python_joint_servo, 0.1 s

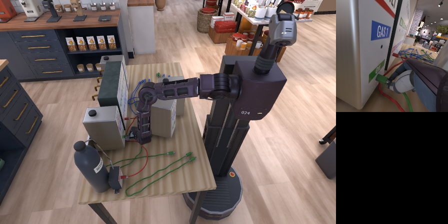R joints -24 85 -49 84 -126 67 25, 39 -629 913, -6 -52 -85, -97 -17 17, 0, tips 11 33 104, 13 48 106, 6 38 53, -9 36 47, -18 35 43. Torso joints 834. Base. Camera 714 -347 1830, -70 -4 -71, -6 100 0
arm.servo_j([-0.414, 1.486, -0.862, 1.468, -2.208, 1.170, 0.428])
arm.gripper.move(0.000)
arm.move_thumb(0.011, 0.033, 0.104)
arm.move_index(0.013, 0.048, 0.106)
arm.move_middle(0.006, 0.038, 0.053)
arm.move_ring(-0.009, 0.036, 0.047)
arm.move_little(-0.018, 0.035, 0.043)
torso.move(0.834)
base.move(0.000, 0.000, 0.000)

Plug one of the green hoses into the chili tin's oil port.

arm.servo_j([-0.416, 1.486, -0.863, 1.464, -2.205, 1.164, 0.423])
arm.move_thumb(0.017, 0.063, 0.089)
arm.move_index(0.020, 0.017, 0.088)
